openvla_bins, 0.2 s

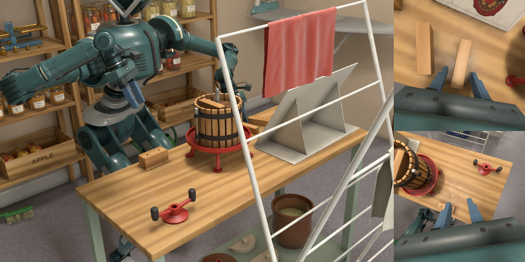R -184 -90 1369, 44 86 26, -30 42 -86, 36. L 181 -32 1807, 34 93 13, -67 33 -67, 52. Base. Camera 768, -5 -91 -42

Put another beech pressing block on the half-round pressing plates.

128 128 128 128 128 128 84 128 130 129 128 128 128 120 128 128 128
